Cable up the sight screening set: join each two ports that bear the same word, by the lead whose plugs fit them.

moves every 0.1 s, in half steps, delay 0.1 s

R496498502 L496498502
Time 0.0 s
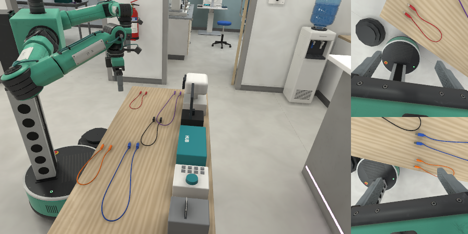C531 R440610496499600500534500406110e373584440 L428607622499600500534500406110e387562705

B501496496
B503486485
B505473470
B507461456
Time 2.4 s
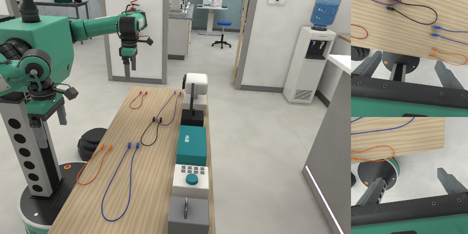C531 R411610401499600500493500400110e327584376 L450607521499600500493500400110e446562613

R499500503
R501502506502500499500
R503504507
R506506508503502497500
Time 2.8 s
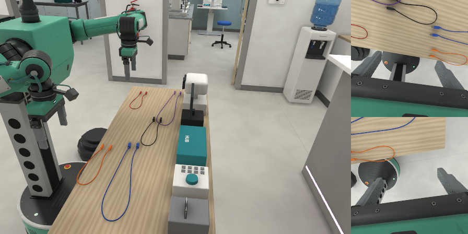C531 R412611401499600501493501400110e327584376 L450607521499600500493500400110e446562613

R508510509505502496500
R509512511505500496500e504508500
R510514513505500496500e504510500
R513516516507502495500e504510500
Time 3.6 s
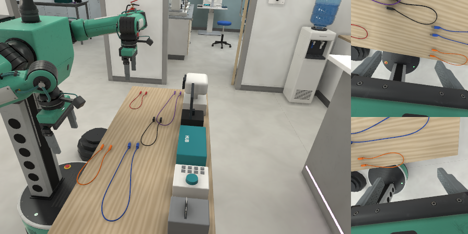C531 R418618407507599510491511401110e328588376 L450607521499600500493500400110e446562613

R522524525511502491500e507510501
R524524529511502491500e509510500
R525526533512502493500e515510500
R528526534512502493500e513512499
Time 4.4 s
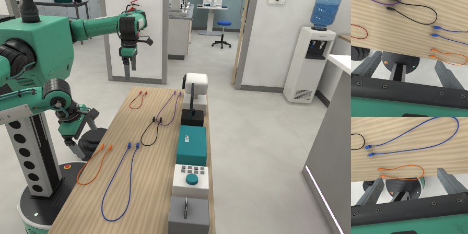C531 R430630421519594528491530405110e333593377 L450607521499600500493500400110e446562613

R528524544516504491500e518510501
R529522546516502491500e522510501
R527520547513502490500e520506500
R527520547513502490500e522508501
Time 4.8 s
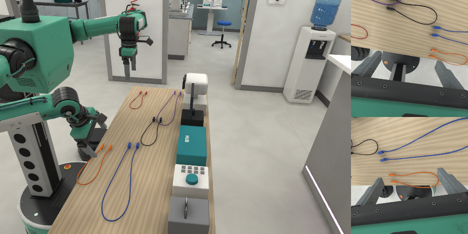C531 R437636430526589537491541409110e336595377 L450607521499600500493500400110e446562613

R525518548514502492500e522510501
R525516548514502492500e525510502
R523516549514502492500e525508502
R521516548512502493500e525508502
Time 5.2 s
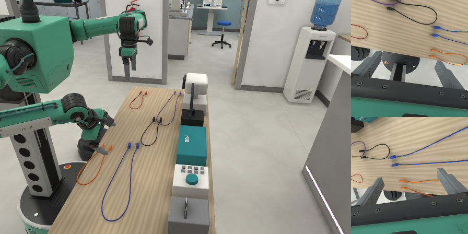C531 R443640440531584545492550414110e341596377 L450607521499600500493500400110e446561613

R520514546513502494500e527504501
R519512544513502494500e524502500
R518512542512502493500e525504502
R515512539510502493500e522500501
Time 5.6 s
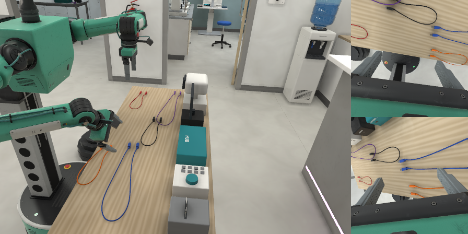C531 R448644449535578552494558419110e346596377 L450607521499600500493500400110e446562613

R512510536509502496500e522498501
R512508536509502496500e522498501
R512508532508502494500e520500502
R510506528508502494500e520494502
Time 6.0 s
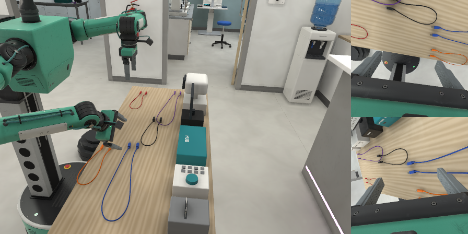C531 R451646457539573557495563423110e350595377 L450607521499600500493500400110e446561613

R507506525507504497500e520492502
R508506523506504498500e520490500
R506506519505502496500e519496503
R505504517505502496500e513494501
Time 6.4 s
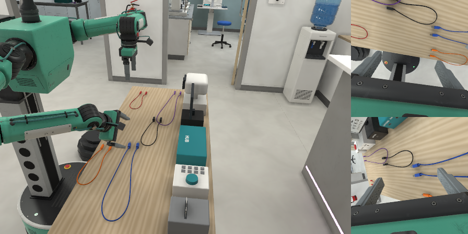C531 R453648461542569559495567426110e354593377 L450607521499600500493500400110e446562613

R502504514506502498500e511492500
R502502514504502498500e516492502
R502502510504502498500e512496502
R502502510e511492500
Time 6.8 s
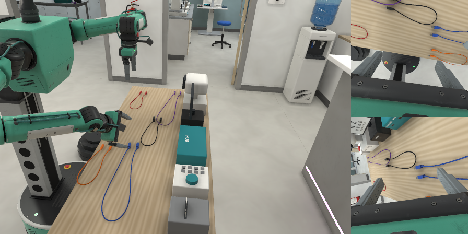C531 R454649464544566561495570428110e356591377 L450607521499600500493500400110e446561613

R501502508501502497500e512494502
R501500506501502497500e510496502
R498500505502502499500e507496501
R500500504
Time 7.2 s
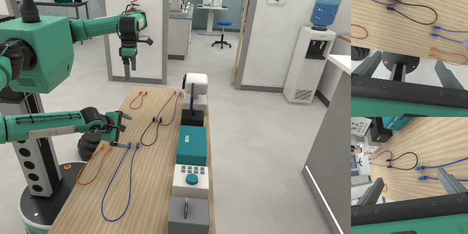C531 R455650465545565561494571429110e357590377 L450607521499600500493500400110e446561613

hold
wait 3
R497496503
R495496504
R495496504
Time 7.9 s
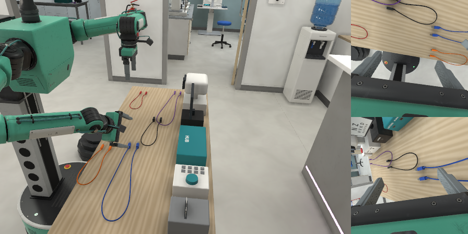C531 R455650465545565561494571429110e357590377 L450607521499600500493500400110e446562613

hold
hold
L510512528498488501460
L523528558495476504460
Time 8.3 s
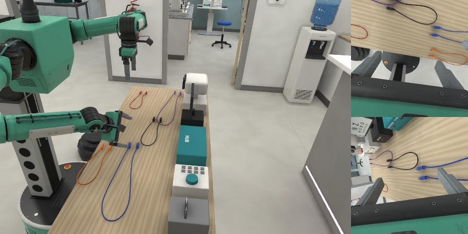C531 R454650465545565561494571429110e357590377 L451607521499600500494500400109e446562616

L536542583492466508460
L542550595492460508460
L545554598492458506461
L544554596491458504500
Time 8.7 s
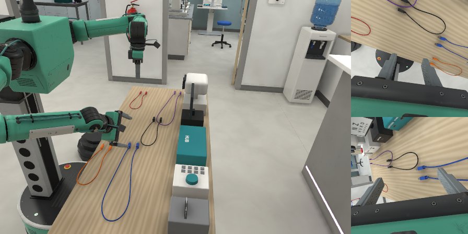C531 R454649465545565561494571429110e357590377 L459617539495600495520496402029e442571635

L545554598489456505500
L545552598489458505500e457534586
L548554601489458505500e453530584
L548554599490456502500
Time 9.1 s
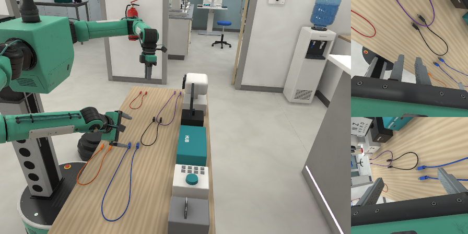C531 R454649465545565561494571429110e357590377 L469629559495599485550490414023e432579655

L547554597489458500500
L549552598489458500500
L549552598489458500500
L549552598488458498500
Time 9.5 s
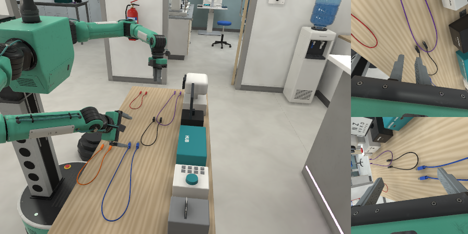C531 R454649465545565561494571429110e357590377 L479641581499597476574485435023e421586669

L549554598489458496500
L550554600489458496500e459518535
L550554600489458496500e464514529
L550552600491458495500
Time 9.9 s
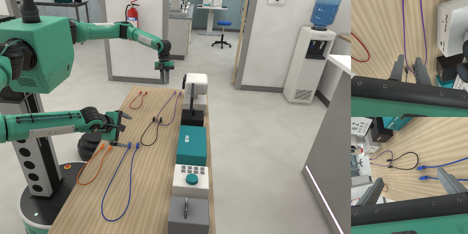C531 R454649465545565561494571429110e357589377 L490652602510595470590479462023e412590677

L550554600491458495500
L552552599491458493500
L552552599492458491500
L549548598492460491500
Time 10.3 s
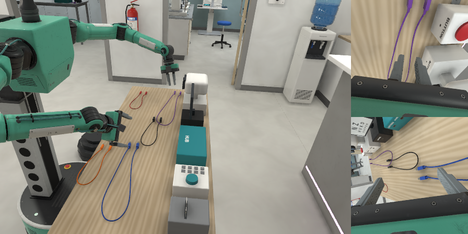C531 R454649465545565561494571429110e357589377 L502664623523592469596474493023e406595680

L545542587494464492500
L536534572495470493500
L520520541498482496500
hold
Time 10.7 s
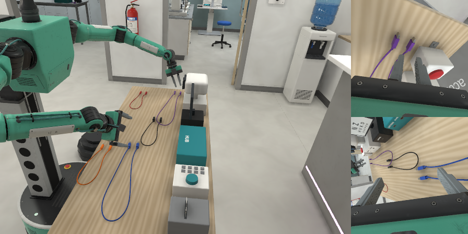C531 R454649465545565561494571429110e357589377 L510673641534589471594470518023e405598681

L499496498
hold
hold
hold
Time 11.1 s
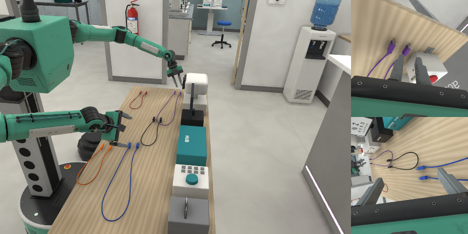C531 R454649465545565561494571429110e357589377 L511673641535589472593469519023e405598681

hold
R499498498 L497496497
hold
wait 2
L503518501
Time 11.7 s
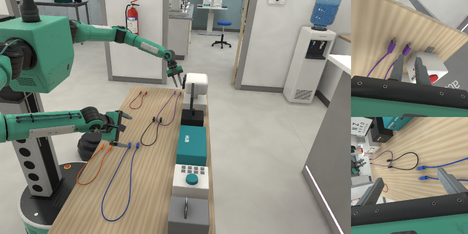C531 R454649465545565561494571429110e357589377 L511673641535589472593469519023e405598681

L505538502497502499500
L506544499
L506536498
L505526496
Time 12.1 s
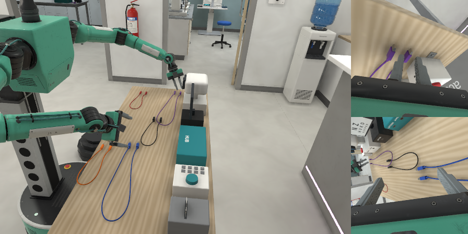C531 R455649465545565561494571429110e357589377 L512681641535589471593469518023e407602678

L503516497
L500508500
hold
hold
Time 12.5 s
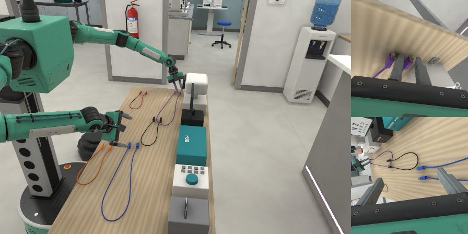C531 R454649465545565561494571429110e357589377 L513684641535589471593469518023e408603677

R498500501500500500460 L497498499500500500477
R498500501500500500460
R498498501500500500460 L498500501
R498498501500500500460
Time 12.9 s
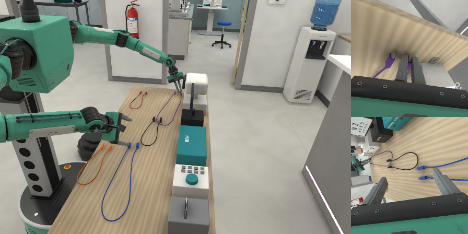C531 R454650465545565561494571429072e357589377 L513684641535589471593469518008e408603677

R498498501500500500468
hold
hold
hold
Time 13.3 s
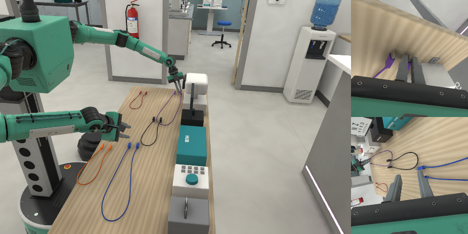C531 R454650465545565561494571429032e357589377 L513684641535589471593469518008e408604677

R500500500 L495486498502502499500e501490502
R501504502 L491460493502506499500e500474509
R501504502 L484436474503514497500e493472514
R501504502 L474428446501524493500e489478514
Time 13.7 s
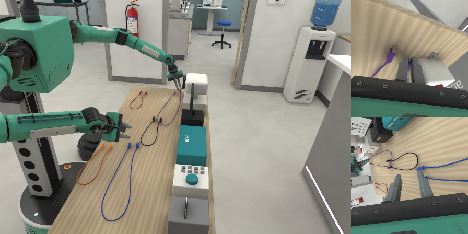C531 R455650465545565561494571429032e358590378 L511677638535589470594468513008e406599679

R500502500 L470436417500530491500e496484506
R500504500 L469454394500536491500e509488496
R503506501 L468476381502538490500
R503504503 L464488376500538491500
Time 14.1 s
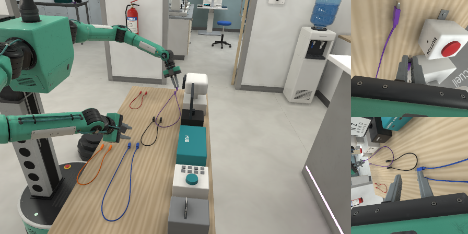C531 R456652466545565561494571429032e359591378 L505667617532587463592461489008e407597679

R503504501 L461494375500538491500
R501504502 L464496376498536490500
R502506504 L469496374498538490500
R503506503 L476498369498538490500
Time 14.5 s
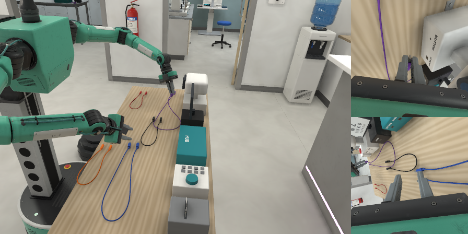C531 R456653466545565561494571429032e360591378 L498667590527585454582455465008e413600674

R505508502 L481498371498536490500e552516445
R503508503 L479496372496538491500e552514440
R503506503 L475494371494538492500
R503504503 L469496374493538490500
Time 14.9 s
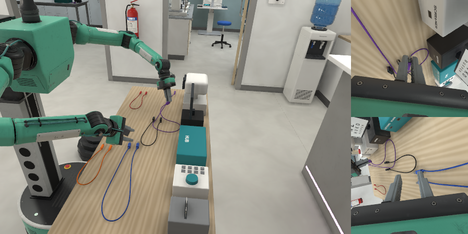C531 R458655466545565561494571429032e361592379 L494666562518582446566449445008e424603661

R502506504 L465496375493536490500
R502506504 L465496374494538492500
R503506503 L465496374492538492500
R503506503 L465496374492536492500
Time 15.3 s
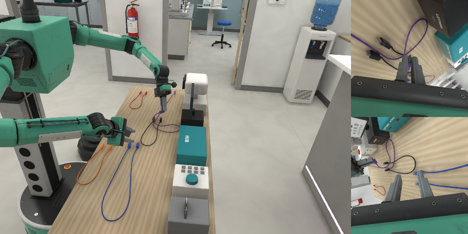C531 R459656467545565561494571429032e363593379 L487666535507578438545442432008e432609646

R502506504 L464496376493536494500e536516408
R502504504 L463494374491538495500
R503504503 L463494374491538493500
R502502504 L464496376489536494500
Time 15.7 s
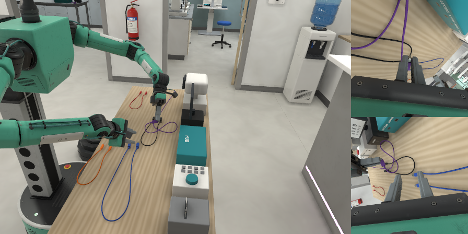C531 R460658467545565561494571429032e364594379 L480665508493575434522437426008e439613625

R502502504 L462496377489536496500
R502502504 L463496379490536498500
R502502504 L465494391492534497500
R502504504 L470496406492528497500
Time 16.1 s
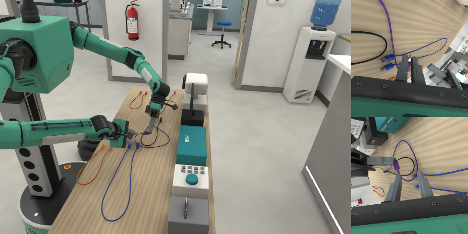C531 R461659467545565561494571429032e365595380 L472665482476570433501431427008e441617600

R502504506 L478496435493518499500
R500500504499500498500 L488498472497508499500
hold
R497498503
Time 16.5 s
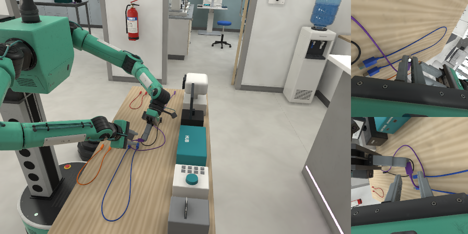C531 R461660467546565561495571429032e365595380 L470665473471569433494429429008e440618591

hold
hold
L499498503
L500498504
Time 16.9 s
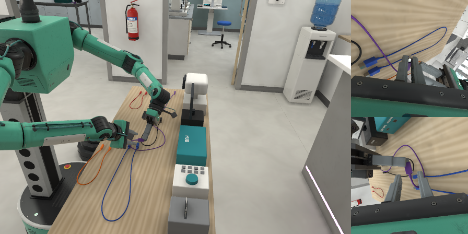C531 R461660467546565561495571429032e365595380 L470665473471569434495429429008e440618591

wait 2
L497498503
hold
R500500504500498500500
R512510517499492494500
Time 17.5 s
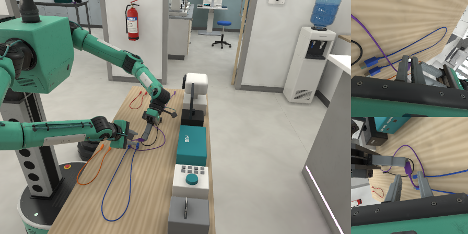C531 R461660467546565561495571429032e365595380 L470665473471569433495429429008e440618591

R523522527499486487500
R524526531500490491500
R517520525
R509514520
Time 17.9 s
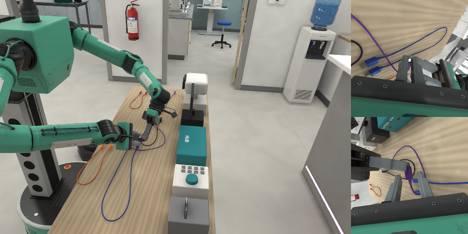C531 R466665472545562565503571430032e372600383 L470665473471569434495429429008e440618591

R504508514
hold
hold
hold
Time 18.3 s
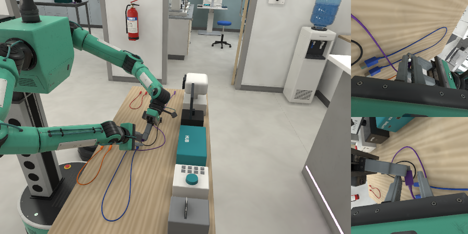C531 R467666474545562565503571430032e373601384 L470665473471569434495429429008e440618591

R499498503499500498468
hold
hold
hold
hold
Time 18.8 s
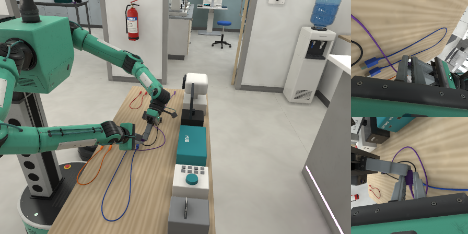C531 R467666475545561565504571430015e373601384 L470665473471569433495430429008e440618591

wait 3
L496494502498502501515
hold
hold
L497498503500500500500
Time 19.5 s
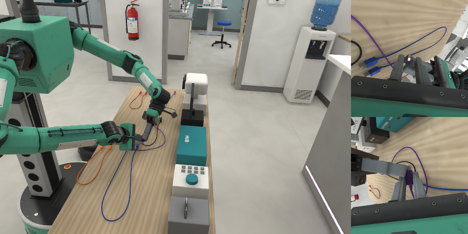C531 R467667474545562564504571429015e373601384 L470665473471568433494429430023e440618591

L504484518
L516458541
R500498485496500502500 L523446564503494501500
R506500454487500501500e493484494 L525458578507482501500
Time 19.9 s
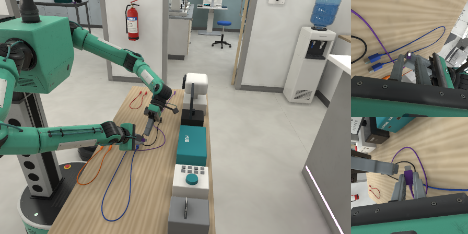C531 R467667473545562564504570429015e373601384 L473658480472569433496430429023e442615598

R514500417480502500500e487476490 L527478591512468502500
R517502394477502501500 L528494604514458503500
R519502378472504501500 L528504614516452506500
R522500375470504502500 L528508619517450508500e490464598
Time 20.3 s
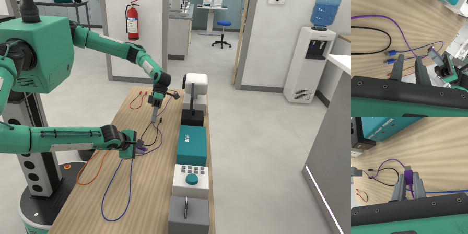C531 R471668452545572552502558418015e368596381 L479656502489575435519437424023e442609620

R522500370469504503500 L528508623517450510500
R521502373470504502500 L527508621516450511500
R521502373471504504500 L524510620515448513500
R520502371469504505500e509488500 L525510622513448514500
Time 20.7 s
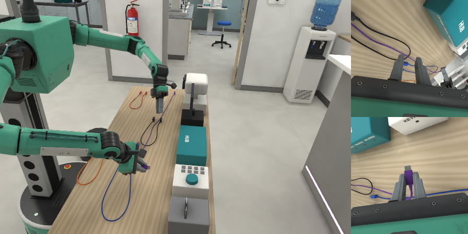C531 R476668424545583534499539408015e366593380 L485659528506582444552449431023e437602640

R521500373469504505500e514488503 L525510622511450515500
R521500373470504502500e517494504 L525510622510448518500
R525506382471504504500 L524508620508448518500
R532516392469504505500 L523508623508448518500
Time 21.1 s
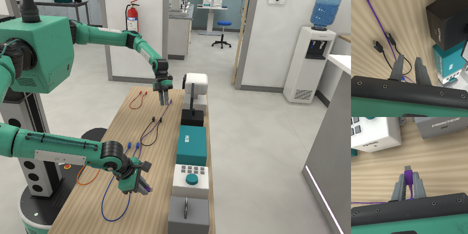C531 R481669397543589515496519402015e368592380 L490661553515588454580462453023e430598655

R538528418471504504500 L523508623506450519500
R543542453476504504500 L522510621502450519500e466486547
R535540480484504503500 L519508609501452517500
R518520496491502500500 L516506596500458515500
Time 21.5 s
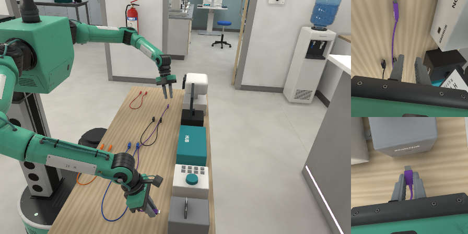C531 R490677384540592499493502400015e379595385 L495663578518591463596475486023e422595666

L509502566500472511500
L503500531500488504500
R497498503
hold
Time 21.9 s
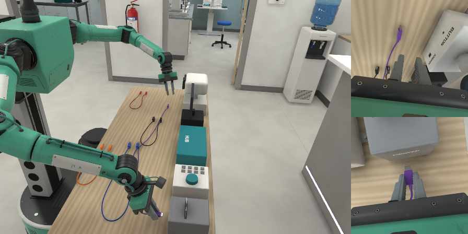C531 R490678384541591497493500400015e379596385 L497664587519592465598479498023e420595669

hold
hold
hold
R497496503 L496496500
hold
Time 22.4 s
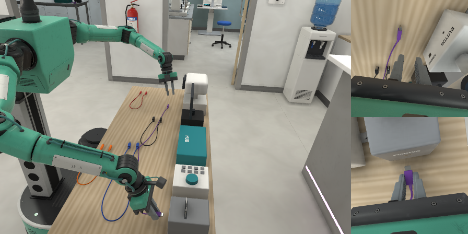C531 R490678384541591497493500400015e379596385 L497664587519592465598479498023e420595669

hold
R498496501
hold
R500496500
R507494495
R514494492499500498500
R519494494
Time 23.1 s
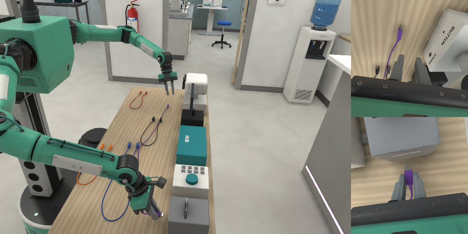C531 R491677383541591497493500400015e380596386 L497663587519592465598479498023e420595669

R519496498
R518496501
R517496499499500498500
R518496501498500496500
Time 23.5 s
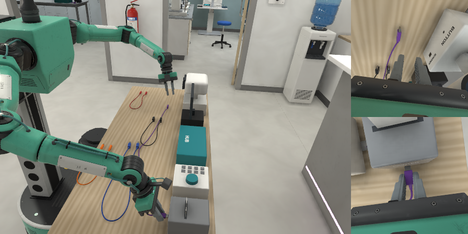C531 R495677383541591497493500400015e384597388 L497664587519592465598479498023e420595669

R520496500499500494500
R522494499499500494500
R523494499
hold
